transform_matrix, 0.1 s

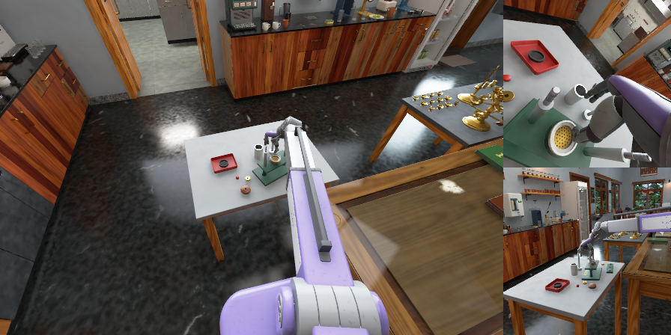R 800 -117 159, -1 -1 -100, 93 37 -1, 61, tips 15 10 122, 23 86 123, 6 86 123, -9 31 78, -18 32 70. Base. Head -12 49. Camera 33 154 920, 64 -14 -75, -21 -98 0
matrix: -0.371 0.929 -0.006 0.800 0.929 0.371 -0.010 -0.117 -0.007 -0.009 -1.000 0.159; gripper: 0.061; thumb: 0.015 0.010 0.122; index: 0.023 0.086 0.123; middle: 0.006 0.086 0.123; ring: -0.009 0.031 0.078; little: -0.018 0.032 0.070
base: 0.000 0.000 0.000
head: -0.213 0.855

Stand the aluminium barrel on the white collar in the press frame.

matrix: -0.371 0.928 -0.003 0.848 0.928 0.371 -0.009 -0.095 -0.007 -0.006 -1.000 0.146; index: 0.023 0.085 0.123; ring: -0.008 0.032 0.078; little: -0.018 0.032 0.071
